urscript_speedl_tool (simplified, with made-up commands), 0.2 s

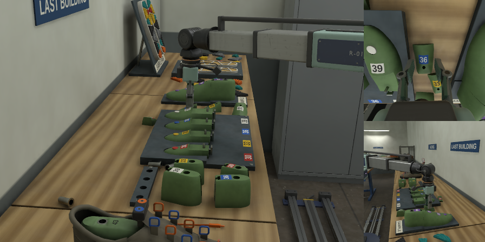R 36 477 1532, 0 100 0, 5 0 100, 45. Camera 517, 1 34 94, 100 -2 0

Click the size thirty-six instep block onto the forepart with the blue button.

speedl(in_tool([0.001, -0.001, 0.014, 0.00, 0.00, 0.00]), a=5)
rq_move(135)
